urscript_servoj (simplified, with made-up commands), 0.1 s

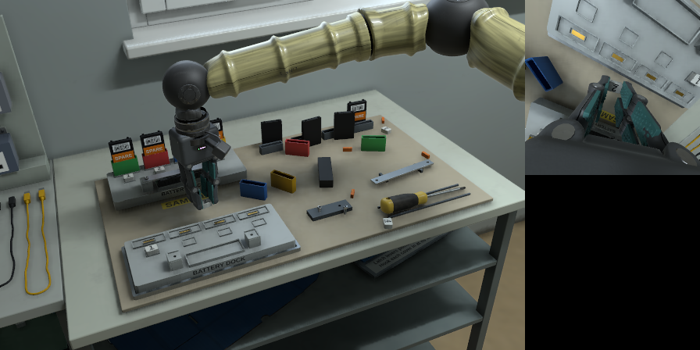R joints 101 17 75 81 102 81 -111, 832 59 77, 1 0 -100, 13 99 0, 21. Torso joints 500. Base. Camera 71 503 667, 66 -52 -54, -64 -76 -5
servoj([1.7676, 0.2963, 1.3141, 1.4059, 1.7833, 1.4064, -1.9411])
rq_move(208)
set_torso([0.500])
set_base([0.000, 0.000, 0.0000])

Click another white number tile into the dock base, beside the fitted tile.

servoj([1.7914, 0.2550, 1.3229, 1.4333, 1.8086, 1.4136, -1.7939])
rq_move(255)
set_base([0.000, 0.000, -0.0003])
